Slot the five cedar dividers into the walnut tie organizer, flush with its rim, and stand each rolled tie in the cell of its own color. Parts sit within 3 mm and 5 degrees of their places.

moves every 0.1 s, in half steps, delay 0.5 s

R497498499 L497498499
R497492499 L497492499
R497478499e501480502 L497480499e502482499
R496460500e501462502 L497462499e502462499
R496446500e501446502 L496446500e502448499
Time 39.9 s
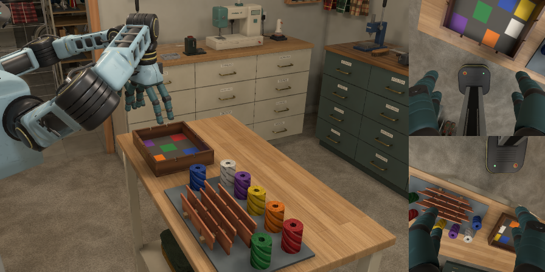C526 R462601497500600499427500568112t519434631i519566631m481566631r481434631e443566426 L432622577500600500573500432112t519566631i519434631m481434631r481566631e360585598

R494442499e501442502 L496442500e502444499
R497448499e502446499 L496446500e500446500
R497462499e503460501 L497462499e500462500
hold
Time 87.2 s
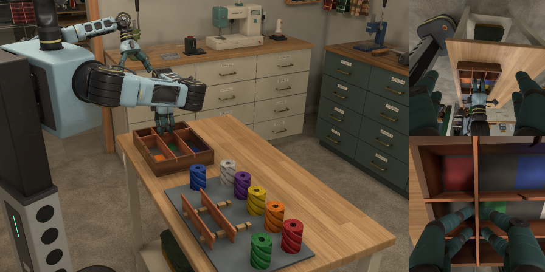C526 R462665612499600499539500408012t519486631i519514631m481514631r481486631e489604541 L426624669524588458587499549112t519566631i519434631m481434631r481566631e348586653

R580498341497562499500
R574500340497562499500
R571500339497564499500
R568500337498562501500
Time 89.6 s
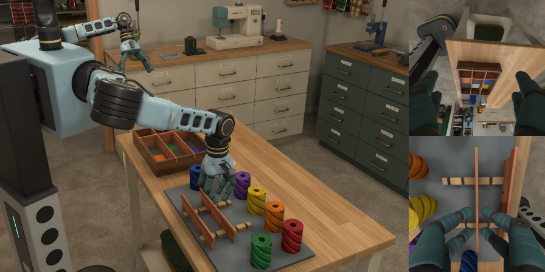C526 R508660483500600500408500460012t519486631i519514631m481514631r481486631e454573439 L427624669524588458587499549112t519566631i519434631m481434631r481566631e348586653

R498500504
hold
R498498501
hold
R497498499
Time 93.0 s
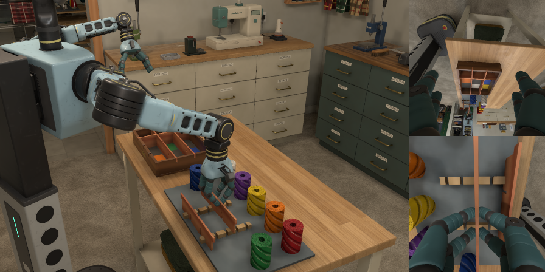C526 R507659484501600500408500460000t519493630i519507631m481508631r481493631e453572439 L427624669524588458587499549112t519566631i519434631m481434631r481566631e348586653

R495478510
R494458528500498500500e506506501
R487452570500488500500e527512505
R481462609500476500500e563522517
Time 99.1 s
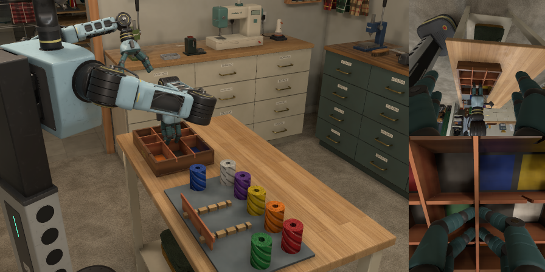C526 R468672596499600499540499408000t519492630i519508631m481509631r481492631e495610525 L426624669524588458587499549112t519566631i519434631m481434631r481566631e348586653

Rt500499501i500502500m500502500
Rt500499501
hold
Rt500499500
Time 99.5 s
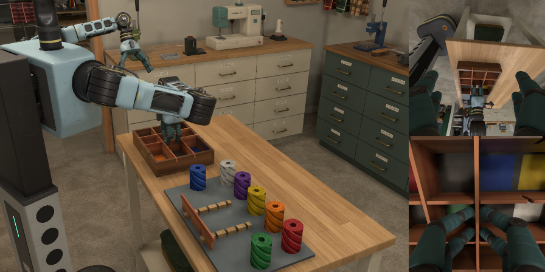C526 R468672596499600499540499408008t519488630i519512631m481512631r481488631e495610525 L426624669524588458587499549112t519566631i519434631m481434631r481566631e348586653

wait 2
R501474497
R502448496
R517414485500504500500
R539400468500510500500
R573418440500526500500
R603448412500540500500
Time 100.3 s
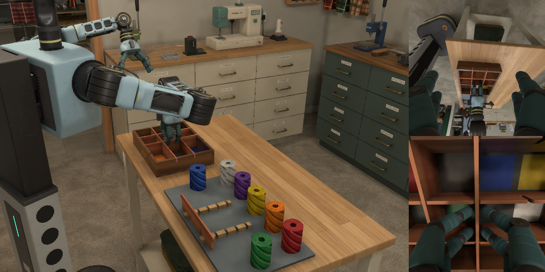C526 R468672596499600499540499408011t519486631i519514631m481514631r481486631e495610525 L426624669524588458587499549112t519566631i519434631m481434631r481566631e348586653

R620476389498552501500
R623492376498558501500
R615498367497562499500
R605500359499564498500
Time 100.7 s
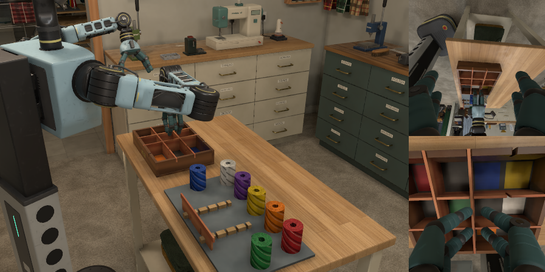C526 R474657592499600499535500406011t519486631i519514631m481514631r481486631e499604520 L426624669524588458587499549112t519566631i519434631m481434631r481566631e348586653

R591498351499564498500
R576500343499562498500
R559500338499562498500
R541500332497562499500
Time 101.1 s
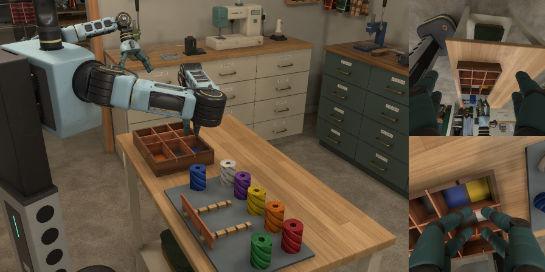C526 R493654573498600500505500400011t519486631i519514631m481514631r481486631e501600497 L427624669524588458587499549112t519566631i519434631m481434631r481566631e348586653

R523500330497562499500
R506498329498562501500e401434383
R487498329498562501500e384430394
R469498330500562500500e369432408
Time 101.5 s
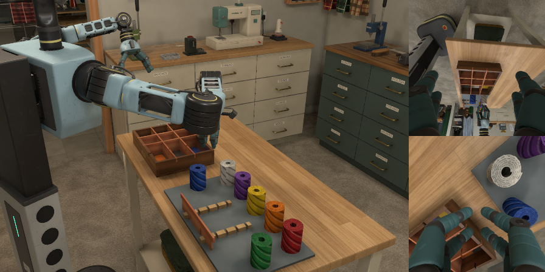C526 R507654548499600501469501405011t519486631i519514631m481514631r481486631e495593473 L427624669524588458587499549112t519566631i519434631m481434631r481566631e348586653

R454500333497560499500e359432423
R444500336497560499500e351436440 L497498499500498500500
R435504345498554501500e350442457
R432512358498546501500e361454474
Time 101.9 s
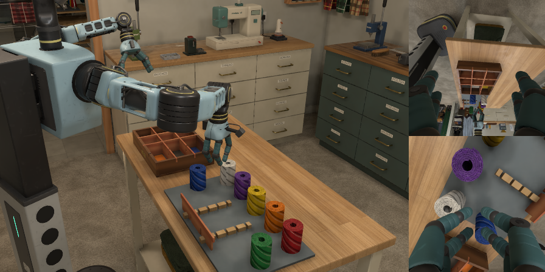C526 R510654520500600501437500422011t519486631i519514631m481514631r481486631e479581452 L427624669524588458587499549112t519566631i519434631m481434631r481566631e348586653

R441524391498530501500 L497500499500500500500
R456534426
R476528461 L500500500
hold
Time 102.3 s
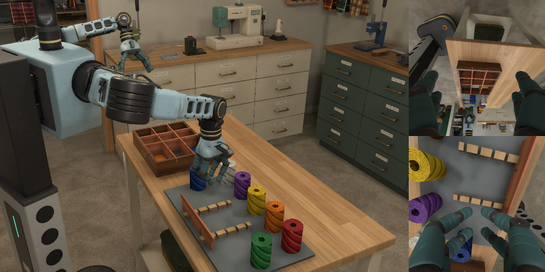C526 R501654492501600501415501448011t519486631i519514631m481514631r481486631e454570440 L427624669524588458587500549112t519566631i519434631m481434631r481566631e348586653

hold
hold
hold
hold
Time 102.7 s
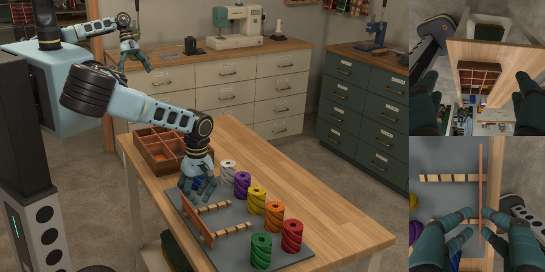C526 R493659478500600500408501460011t519486631i519514631m481514631r481486631e440565439 L426624669524588458587500549112t519566631i519434631m481434631r481566631e348586653

hold
hold
R498500501
hold
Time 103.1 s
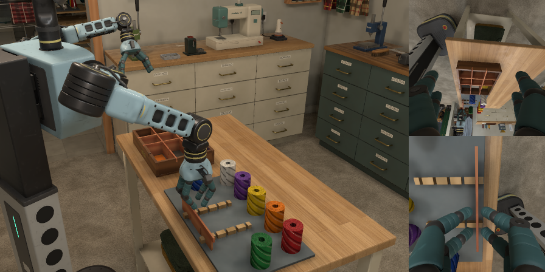C526 R493660477500600500408500460011t519486631i519514631m481514631r481486631e440565439 L427624669524588458587500549112t519566631i519434631m481434631r481566631e348586653

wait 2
R497518499
R497538499
R497552499
R499552498
R499544498
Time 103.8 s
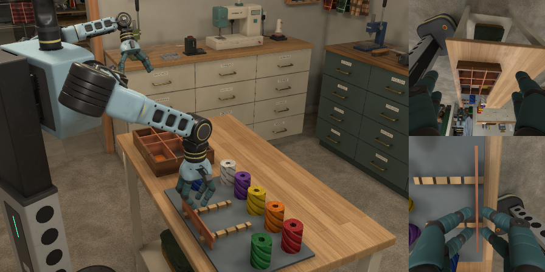C526 R493660477500600500408500460011t519486631i519514631m481514631r481486631e440565439 L427624669524588458587500549112t519566631i519434631m481434631r481566631e348586653

R497534499e522516501
R497522499e511514498
hold
hold
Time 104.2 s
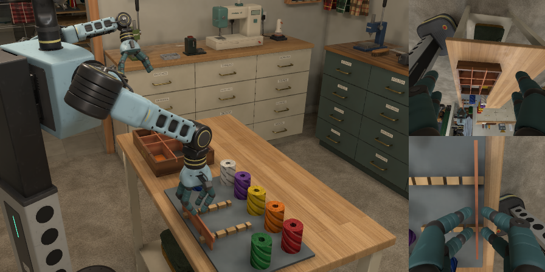C526 R493668477500600500408500460011t519486631i519514631m481514631r481486631e445567439 L427624669524588458587500549112t519566631i519434631m481434631r481566631e348586653

hold
hold
Rt500505500i500495500m500494500r500505500
hold
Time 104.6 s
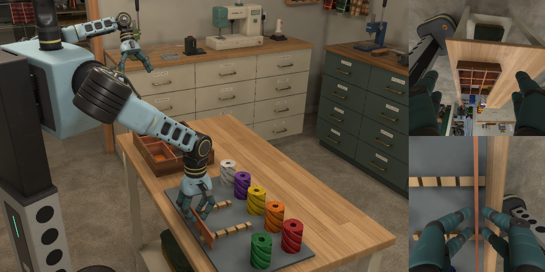C526 R493672477500600500408500460011t519486631i519514631m481514631r481486631e447569439 L427624669524588458587500549112t519566631i519434631m481434631r481566631e348586653

Rt500505500i500495500m500494500r500505500
Rt500505500i500495500m500494500r500505500
Rt500501499i500499499m500498499r500502499
Rt500507496i500488494m500488494r500512494
Rt500514492i500478488m500478487r500522488
Rt500518490i500473483m500472482r500528483
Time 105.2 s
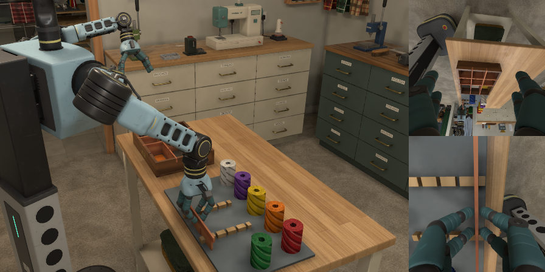C526 R493672477500600500408500460004t519490631i519510631m481510631r481490631e447569439 L427624669524588458587500549112t519566631i519434631m481434631r481566631e348586653

R499488498i500474484m500473483
R499470498
R507444503
R521420511
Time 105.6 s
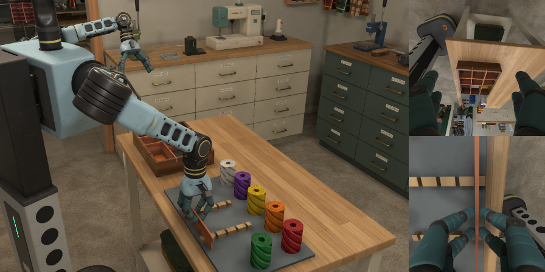C526 R493672477500600500408500460000t519492630i519508631m481508631r481492631e447569439 L427624669524588458587500549112t519566631i519434631m481434631r481566631e348586653

R533414515
R537422517
R529446512e504506500
R517470508
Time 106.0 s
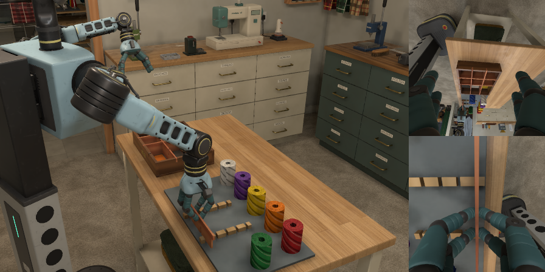C526 R493668477500600500408500460000t519493630i519508630m481507631r481492631e445568439 L427624669524588458587500549112t519566631i519434631m481434631r481566631e348586653

R507488503
hold
hold
hold
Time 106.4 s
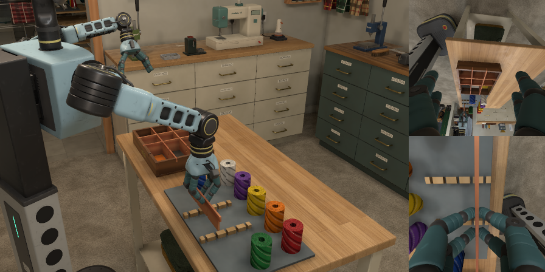C526 R499655480500600500408500460000t519493630i519508630m481507631r481492631e444566439 L427624669524588458587500549112t519566631i519434631m481434631r481566631e348586653

R501478509
R503460527500498500500
R510452565500488500500
R512462601500474500500
R513478626500456500500
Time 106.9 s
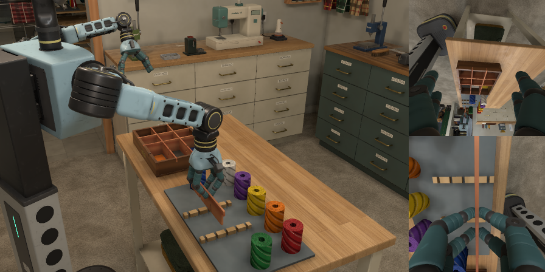C526 R500653480500600500408500460000t519493630i519508630m481507631r481492631e444567439 L427624669524588458587500549112t519566631i519434631m481434631r481566631e348586653

R510490636502444499500e617544533
R502496635503436501500
R495498635503434501500
R487498633502432499500
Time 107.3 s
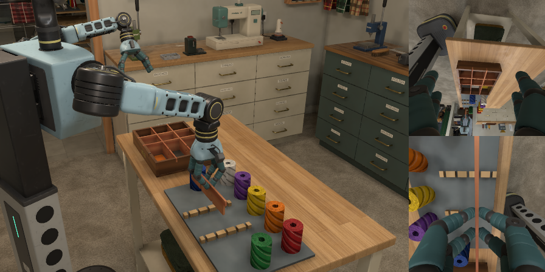C526 R501647489500600499411500455000t519493630i519508630m481507631r481492631e449567440 L426624669524588458587500549112t519566631i519434631m481434631r481566631e348586653

R481498635502432499500
R474498632502432499500t500516492m500473483
R467498632502432499500
R459500630502432499500
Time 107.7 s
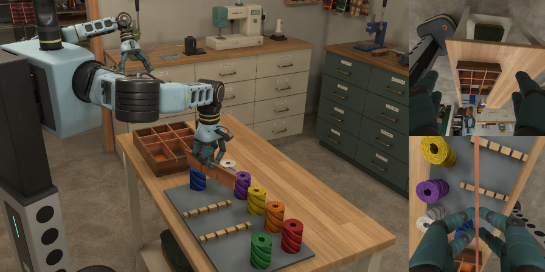C526 R503646512499600499431499427000t519493630i519508630m481507631r481492631e469575446 L427624669524588458587500549112t519566631i519434631m481434631r481566631e348586653

R453500629503432501500
R447498626503432501500
R440498623502432499500
R432498618502432499500e537546635
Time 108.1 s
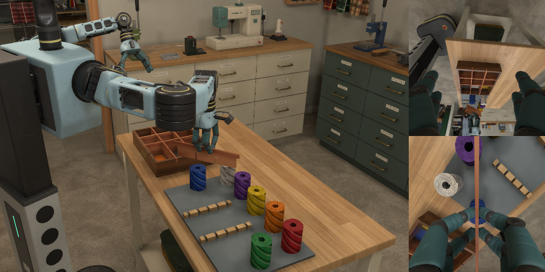C526 R500646534500600499465499406000t519493630i519508630m481507631r481492631e486585459 L427624669524588458587500549112t519566631i519434631m481434631r481566631e348586653

R428502614502434499500e526538635
R423516610502446499500e515530632
R425534602502460499500e502534624
R441550572503476501500
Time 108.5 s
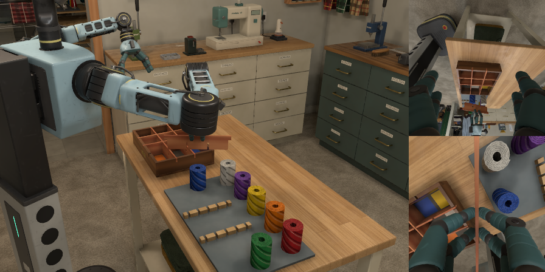C526 R492646555500600499504499400000t519493630i519508630m481507631r481492631e498595480 L427624669524588458587500549112t519566631i519434631m481434631r481566631e348586653

R464558541
R484544512
R497524499
R500508496
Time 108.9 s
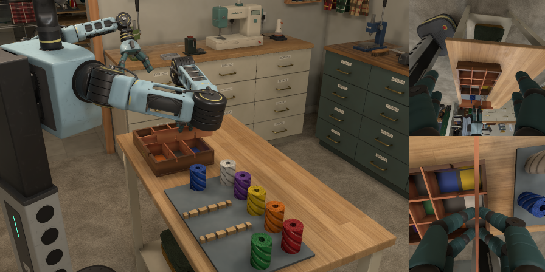C526 R480648574500600499536499407000t519493630i519508630m481507631r481492631e501602502 L427624669524588458587500549112t519566631i519434631m481434631r481566631e348586653

R501502497500502500500
hold
hold
hold
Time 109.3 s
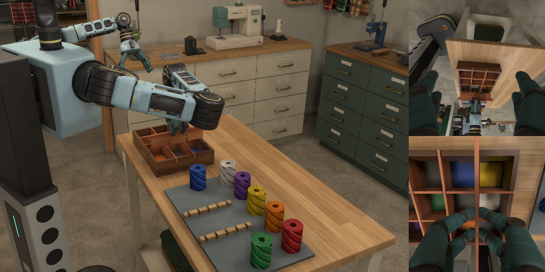C526 R475656580500600500541500409000t519493630i519508630m481507631r481492631e500605508 L427624669524588458587500549112t519566631i519434631m481434631r481566631e348586653

hold
hold
hold
R501498497
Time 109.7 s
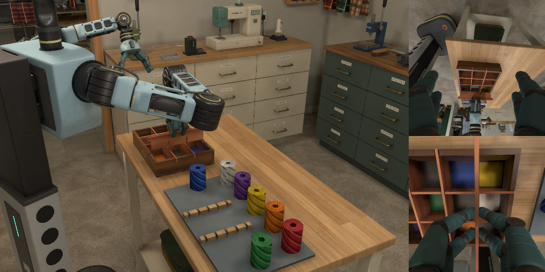C526 R476656580500600500540500408000t519493630i519508630m481507631r481492631e500606508 L427624669524588458587500549112t519566631i519434631m481434631r481566631e348586653

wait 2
R499512498500498500500
R497526499498498501500
R497538499
R497542499
R499544498
R499544498
R499540498
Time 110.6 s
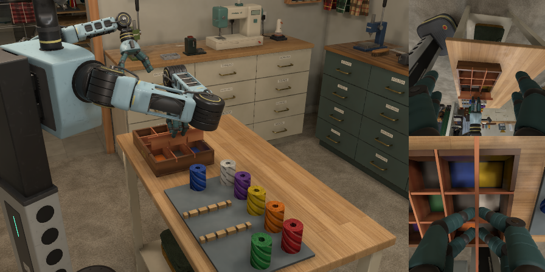C526 R476658580500600499541500409000t519493630i519508630m481507631r481492631e500606508 L427624669524588458587500549112t519566631i519434631m481434631r481566631e348586653

R501538497
R499532498
R499528498t500515492m500473482r500527482
R499518498
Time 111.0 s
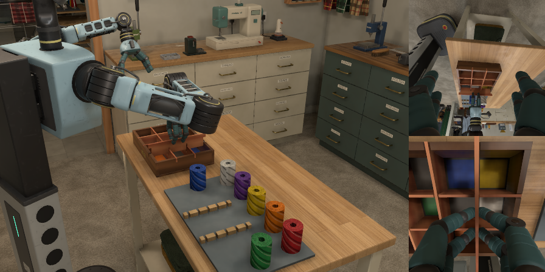C526 R476665580499600499541499409000t519493630i519508630m481507631r481492631e499609508 L427624669524588458587500549112t519566631i519434631m481434631r481566631e348586653

hold
hold
hold
hold
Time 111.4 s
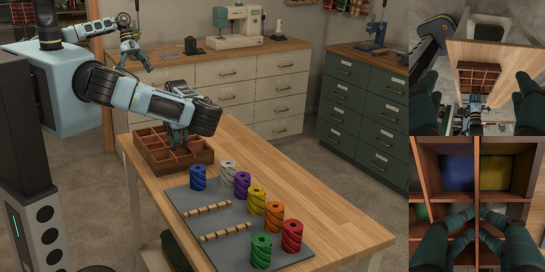C526 R476671580499600499541499409000t519493630i519508630m481507631r481492631e498611508 L426624669524588458587500549112t519566631i519434631m481434631r481566631e348586653

Rt500508497i500486494m500485493r500515493
Rt500501500i500500499m500499500r500499500
Rt500498500i500502500m500502500r500498500
Rt500496500i500504500m500504500r500496500
Rm500503499
hold
Rm500502500r500498500
Rt500499500i500501500m500502500
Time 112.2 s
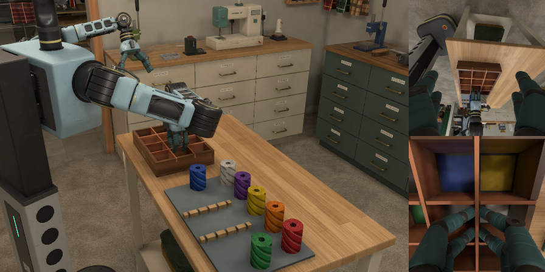C526 R476672580499600499541499409001t519492631i519509631m481509631r481491631e498611508 L427624669524588458587500549112t519566631i519434631m481434631r481566631e348586653

Rt500498500i500502500r500498500
hold
hold
hold
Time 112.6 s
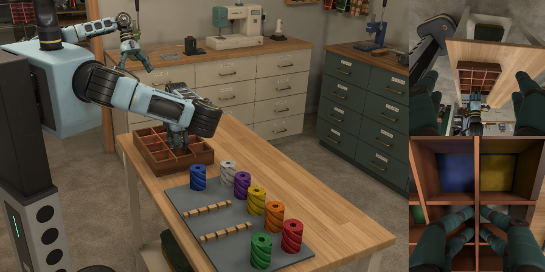C526 R476672580499600499541499409009t519488630i519513631m481513631r481487631e498611508 L427624669524588458587500549112t519566631i519434631m481434631r481566631e348586653

R499476498t500493500i500507500m500507500r500493500
R501450497t500481500i500519500m500519500r500481500
R508416490t500479500i500521500m500522500r500479500
R521398477t500484500
R552412448i500509500r500491500
R584444419
R608474397
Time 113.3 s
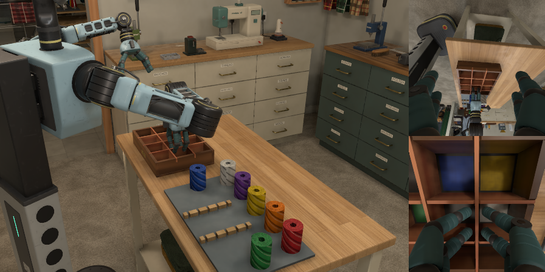C526 R476669580499600499541499409025t519479631i519520631m481519631r481480631e498610508 L427624669524588458587500549112t519566631i519434631m481434631r481566631e348586653

R616490387500500500500
R619496385
R617498386
R613500391501502497500
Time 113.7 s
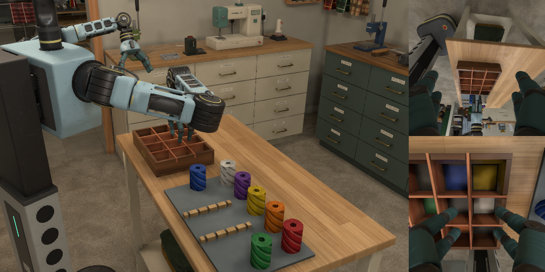C526 R483655574499600499541500409056t519464631i519536631m481536631r481464631e501603499 L426624669524588458587500549112t519566631i519434631m481434631r481566631e348586653

R604502399
R584504416
R562506437
R536504463
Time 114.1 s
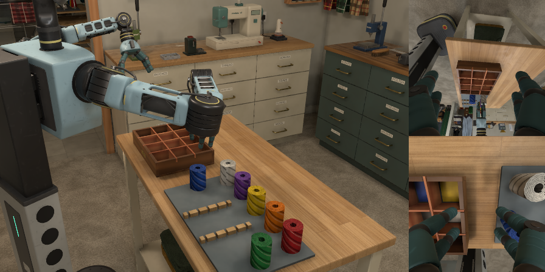C526 R502654555499600500541500409057t519463631i519536631m481536631r481464631e497596479 L427624669524588458587500549112t519566631i519434631m481434631r481566631e348586653

R515502483
hold
hold
hold
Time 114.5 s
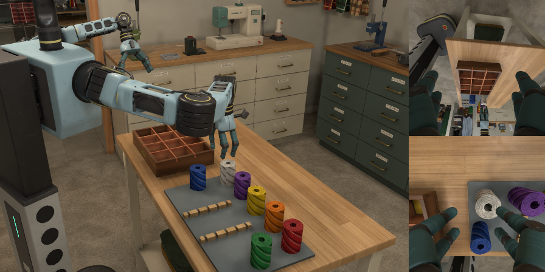C526 R518655540499600500540501408057t519463631i519536631m481536631r481464631e493591468 L427624669524588458587500549112t519566631i519434631m481434631r481566631e348586653

hold
hold
R497500502
hold
hold
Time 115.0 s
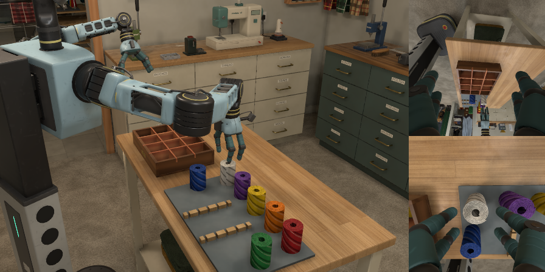C526 R520655538500600500540500408057t519463631i519536631m481536631r481464631e492591467 L427624669524588458587500549112t519566631i519434631m481434631r481566631e348586653

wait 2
R496514498
R496530498499498498500
R496546498
R497550499
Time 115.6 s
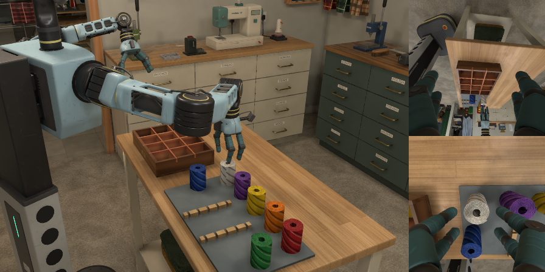C526 R520655538500600500540500408057t519463631i519536631m481536631r481464631e492591468 L427624669524588458587500549112t519566631i519434631m481434631r481566631e348586653

R497548499
R499538498
R499524498
hold
R497502499
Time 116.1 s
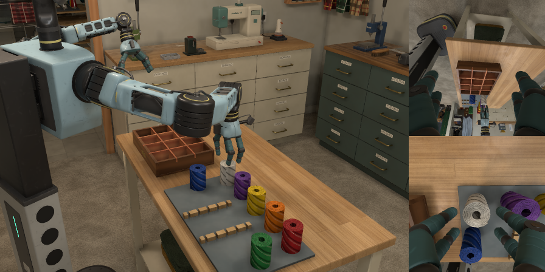C526 R520660538500600500541499409057t519463631i519536631m481536631r481464631e493592468 L427624669524588458587500549112t519566631i519434631m481434631r481566631e348586653

hold
hold
Rt500505500i500495500m500495500r500505500
hold
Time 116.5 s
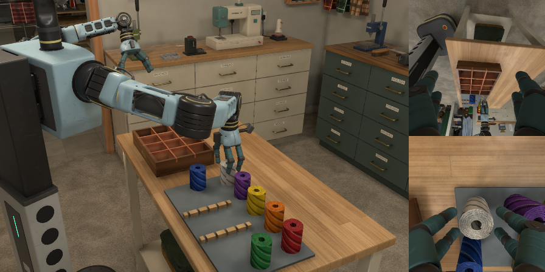C526 R520667538500600499541499409057t519463631i519536631m481536631r481464631e493594469 L427624669524588458587500549112t519566631i519434631m481434631r481566631e348586653

Rt500505500i500495500m500495500r500505500
Rt500505500i500495500m500495500r500505500
Rt500505500i500495500m500495500r500505500
Rt500504500i500495500m500495500r500505500
Rt500499500i500499500m500495500r500506500
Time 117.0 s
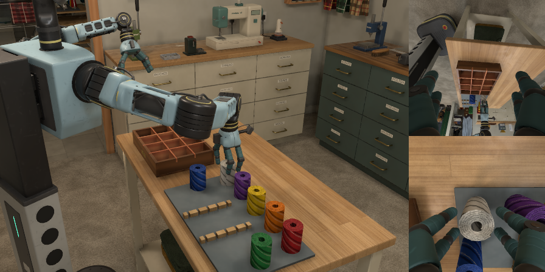C526 R520667538500600499541499409053t519465631i519535631m481535631r481465631e493594469 L427624669524588458587500549112t519566631i519434631m481434631r481566631e348586653

Rt500502500i500496499m500497500r500504499
Rt500506499i500490498m500491498r500510498
Rt500511498i500484496m500485496r500516496
R499490498t500511497i500482495m500483495r500517495
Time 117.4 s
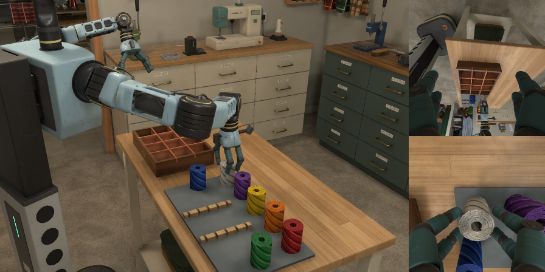C526 R520667538500600499541499409042t519471631i519530631m481529631r481471632e493594469 L427624669524588458587500549112t519566631i519434631m481434631r481566631e348586653

R499474498
R499452498t500506499i500488498m500489498r500511497
R497430499i500488497
R497420499t500507499i500486497m500488497r500513497
R497426499t500509498i500484496m500486496r500515496
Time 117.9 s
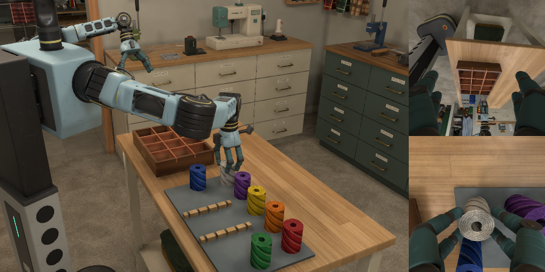C526 R520667538500600499541499409039t519473631i519528631m481527631r481473631e493594469 L427624669524588458587500549112t519566631i519434631m481434631r481566631e348586653

R497446499t500510497i500483495m500484495r500517495
R497470499t500510498m500484496
hold
R499496498
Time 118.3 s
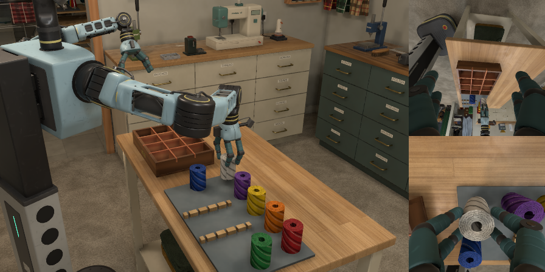C526 R520657538501600500541499409040t519472631i519528631m481527631r481473631e492591468 L427624669524588458587500549112t519566631i519434631m481434631r481566631e348586653

hold
hold
hold
R493480504
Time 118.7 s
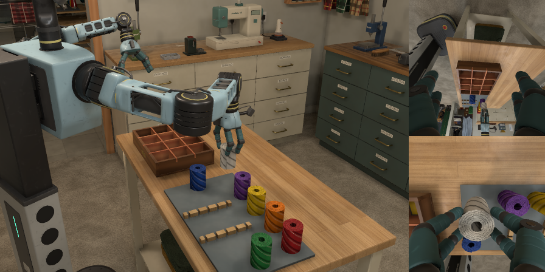C526 R520650538501600500541499409039t519473630i519528631m481527631r481473631e492590467 L427624669524588458587500549112t519566631i519434631m481434631r481566631e348586653

R481462512
R456452535
R426456558
R401470579e530516555
R387484590
R380494594
